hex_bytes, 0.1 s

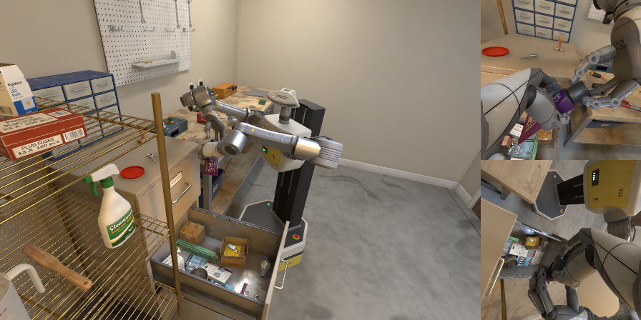R -104 491 1012, -4 66 -75, 69 56 46, 23, tips 15 31 134, 25 66 135, 6 76 135, -11 67 131. L -95 530 973, 5 72 69, 100 -2 -6, 36, tips 15 -27 133, 25 -78 135, 7 -81 135, -11 -86 131. Camera 1578, 3 49 87, 100 -6 0

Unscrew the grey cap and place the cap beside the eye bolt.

8087EE7F780181262CEE48008008007F88128067FD7EF7FB7FE7F27FF800800800800800800FFF800800800800800800800800800800800800
